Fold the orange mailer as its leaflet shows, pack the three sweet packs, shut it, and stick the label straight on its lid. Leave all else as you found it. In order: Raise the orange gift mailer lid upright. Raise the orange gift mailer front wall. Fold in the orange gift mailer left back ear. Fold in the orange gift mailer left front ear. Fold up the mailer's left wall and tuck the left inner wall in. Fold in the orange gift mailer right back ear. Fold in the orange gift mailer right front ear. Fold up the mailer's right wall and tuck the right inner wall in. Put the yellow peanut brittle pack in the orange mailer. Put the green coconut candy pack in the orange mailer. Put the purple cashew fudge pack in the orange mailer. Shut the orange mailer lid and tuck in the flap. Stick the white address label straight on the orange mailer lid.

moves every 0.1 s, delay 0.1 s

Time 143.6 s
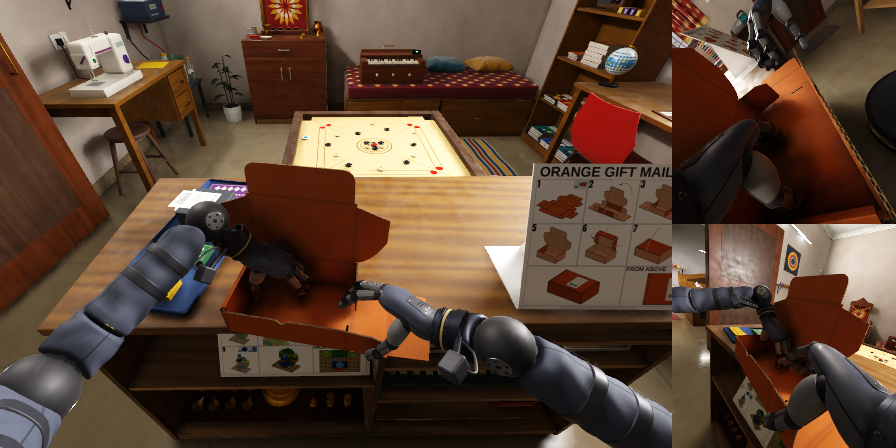C540 R508620327434575505453453575078t515501624i521593626m504593625r487593622l472595607e618601264 L469635354501600501400501500074t515499624i521409625m504410625r488408622l473409608e404603293 E500540

R495500532506490502500e496482533
R489498530506490503500e482508522
R477498524505491503500e471523518
R467498517503494502500
R462500506502497501500t498503500
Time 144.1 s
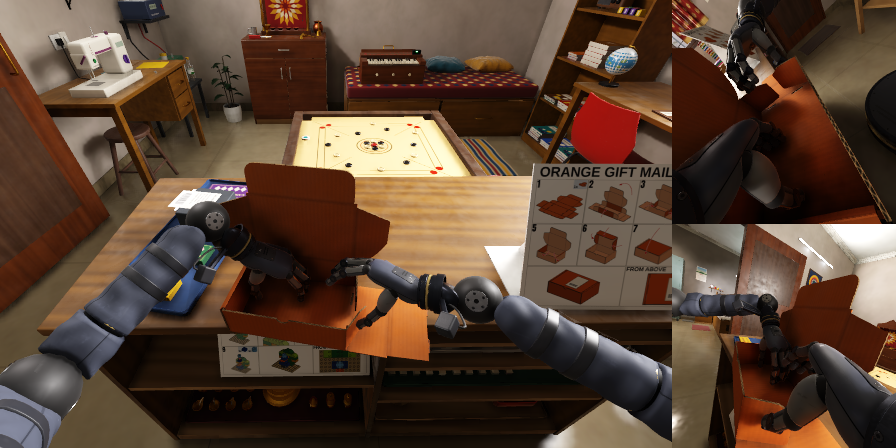C540 R499619341430571500443444559080t515498624i521593626m504593625r487593622l472595607e608603278 L469635354501600501400501500074t515499624i521409625m504410625r488408622l473409608e404603293 E500540

R463501496t498504500
R472502488
R484502488t501503501
R502502500
R518500513t502501500
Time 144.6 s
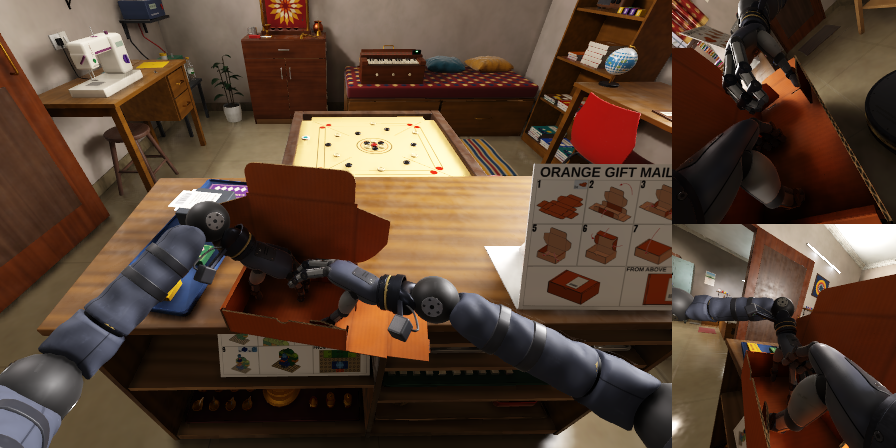C540 R488619338430571500442443558076t513503625i521593626m504594625r487593622l472595607e603605283 L469635354501600501400501501074t515499624i521408625m504410625r488408622l473409608e404603293 E500540

R530500516t502499500
R535501509t502497500i500501500m500501500r500502500l500501500
R536501498499502501500t501497500
R537500490499504503500t500495500i500504500m500504500r500504500l500503498
R539499483499507506500
